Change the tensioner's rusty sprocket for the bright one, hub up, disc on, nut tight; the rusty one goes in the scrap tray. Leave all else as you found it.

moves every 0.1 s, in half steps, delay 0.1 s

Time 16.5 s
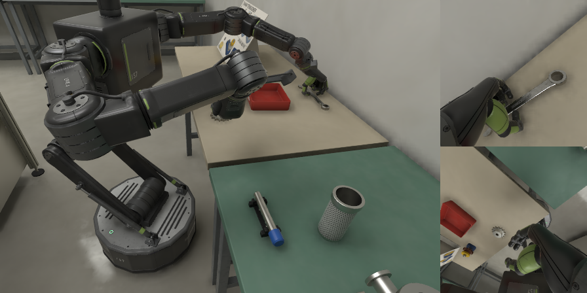C538 R507578410478514597503599486023t515528625i524566626m506566625r490540566l479539560e445560338 L605622501500600500402500483016t517475606i518431607m506456574r490459566l478461560e515557535

L496506500e502498494
Li499500501
R500500500
hold
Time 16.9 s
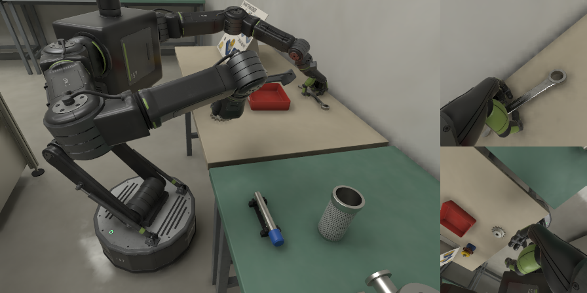C538 R507578410478514597503599486023t515528625i524566626m506566625r490540566l479539560e445560338 L605622501501600500402501483016t517475606i517432607m506456574r490459566l478461560e515556534

L496500500
L496496500t500495500i500504501
L496496500
L496496502t500496500i500505500
Lt500503500i501505500
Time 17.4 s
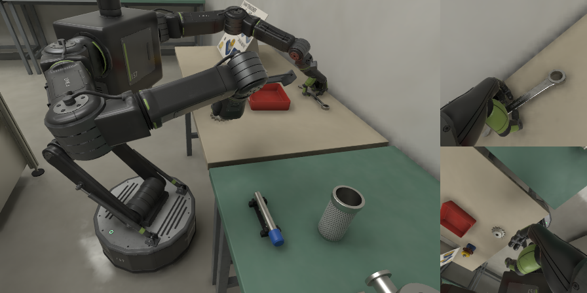C538 R507578410478514597503599486023t515528625i524566626m506566625r490540566l479539560e445560338 L604621501500600500401500483011t517471606i517435608m506456574r490459566l478461560e515556535

Li501505500
Li501505500
Lt500499500i500501500l501500499
Lt500496499i500502498m500500498r500500498l501500498
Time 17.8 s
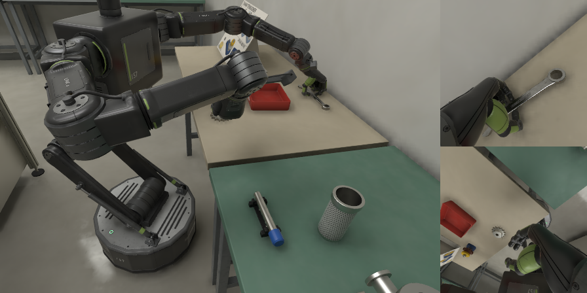C538 R507578410478514597503599486023t515528625i524566626m506566625r490540566l479539560e445560338 L604621501500600500402500483011t517474606i518440608m506456574r490459566l478461560e515556535

Lt500495499i500502498m500500497r500500497l501500497
Lt501494498i501504498m500500497r500500497
Lm500500497r500500497l501500497
Lm500500497r500500497
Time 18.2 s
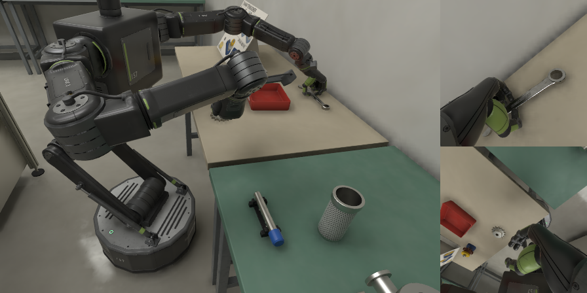C538 R507578410478514597503599486023t515528625i524566626m506566625r490540566l479539560e445560338 L604621501500600500402500483007t518470606i519440607m506456571r490460563l479461557e515556535

Lt500497499m500500497r500500497l500500498
Li500505498m500500497r500500497l500500498
Lt499499499m500500497l500500498
L498498500
